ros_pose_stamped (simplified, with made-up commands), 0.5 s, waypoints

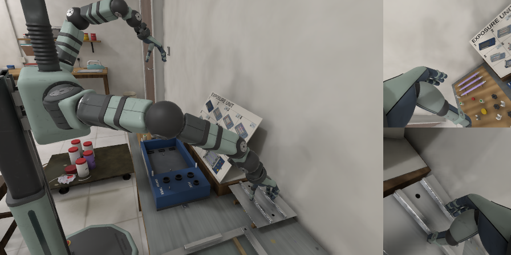R 570 -557 866, 0 -1 -100, 97 -26 0, 62, tips 14 4 105, 17 79 107, 3 78 105, -11 78 102. L 508 110 1267, 0 0 -100, -100 0 0, 81, tips 13 10 103, 18 -89 104, 3 -89 105, -11 -90 102. Base. Camera 33 -839 1376, 55 73 -42, 81 -59 4
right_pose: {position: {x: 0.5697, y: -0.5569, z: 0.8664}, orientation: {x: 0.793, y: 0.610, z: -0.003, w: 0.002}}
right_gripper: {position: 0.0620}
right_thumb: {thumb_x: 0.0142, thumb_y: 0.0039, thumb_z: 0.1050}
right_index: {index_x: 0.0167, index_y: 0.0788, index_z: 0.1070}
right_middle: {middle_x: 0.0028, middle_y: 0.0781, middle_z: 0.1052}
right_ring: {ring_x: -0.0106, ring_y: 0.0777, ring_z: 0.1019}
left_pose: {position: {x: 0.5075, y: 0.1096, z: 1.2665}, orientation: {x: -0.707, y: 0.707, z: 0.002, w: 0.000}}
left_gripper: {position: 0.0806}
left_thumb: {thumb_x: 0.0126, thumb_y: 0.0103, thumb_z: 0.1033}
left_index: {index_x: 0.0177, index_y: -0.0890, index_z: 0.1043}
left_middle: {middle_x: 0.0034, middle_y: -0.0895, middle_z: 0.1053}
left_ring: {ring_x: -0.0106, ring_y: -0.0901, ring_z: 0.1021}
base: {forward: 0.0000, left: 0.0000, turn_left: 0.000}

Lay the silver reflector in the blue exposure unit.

right_pose: {position: {x: 0.5076, y: -0.5605, z: 0.8945}, orientation: {x: 0.793, y: 0.609, z: -0.002, w: 0.004}}
right_gripper: {position: 0.0471}
right_thumb: {thumb_x: 0.0133, thumb_y: 0.0419, thumb_z: 0.0970}
right_index: {index_x: 0.0164, index_y: 0.0623, index_z: 0.1080}
right_middle: {middle_x: 0.0033, middle_y: 0.0640, middle_z: 0.1041}
right_ring: {ring_x: -0.0105, ring_y: 0.0711, ring_z: 0.1020}
left_pose: {position: {x: 0.5074, y: 0.1096, z: 1.2665}, orientation: {x: -0.707, y: 0.707, z: 0.001, w: 0.000}}
base: {forward: 0.0001, left: -0.0005, turn_left: 0.001}
